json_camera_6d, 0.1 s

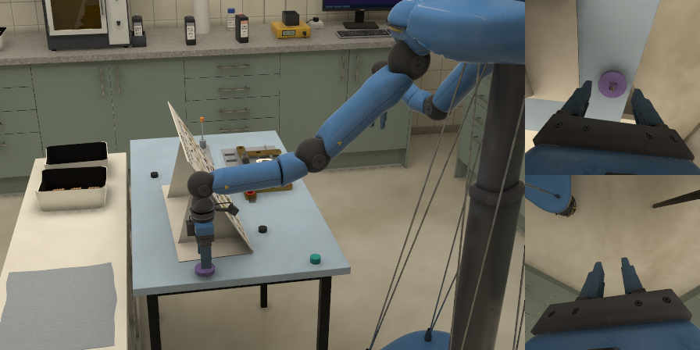R 458 -201 2694, 0 91 42, -87 -21 45, 33. L -162 229 1898, 0 91 42, 19 41 -89, 71. Base. Camera 1065, 0 -91 -42
{"right": {"position": [0.458, -0.201, 2.694], "rotation": [-0.496, 0.365, -0.788, -0.868, -0.211, 0.449], "gripper": 0.033}, "left": {"position": [-0.162, 0.229, 1.898], "rotation": [0.982, -0.081, 0.171, 0.189, 0.411, -0.892], "gripper": 0.071}, "base": [0.000, 0.000, 0.000]}

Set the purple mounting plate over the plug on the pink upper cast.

{"right": {"position": [0.457, -0.201, 2.694], "rotation": [-0.496, 0.365, -0.788, -0.868, -0.211, 0.449], "gripper": 0.033}, "left": {"position": [-0.163, 0.249, 1.907], "rotation": [0.982, -0.080, 0.171, 0.189, 0.411, -0.892], "gripper": 0.071}, "base": [0.000, 0.000, 0.000]}
